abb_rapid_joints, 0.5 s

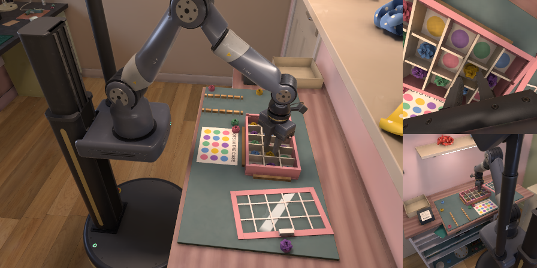R joints 9 44 79 0 57 -52, 553 -75 68, 0 0 -100, 68 -73 0, 28. Torso joints 500. Base. Camera 391 -794 734, -8 75 -66, 99 10 0
MoveAbsJ [8.7,43.8,78.9,0.0,57.2,-51.8], vmax, fine, tool0;
g_MoveTo 27.6;
Set_torso [500.0];
Set_base [0.0,0.0,0.0];

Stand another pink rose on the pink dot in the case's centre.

MoveAbsJ [1.6,35.0,91.3,-0.2,53.7,-10.1], vmax, fine, tool0;
Set_base [0.0,-0.2,0.0];
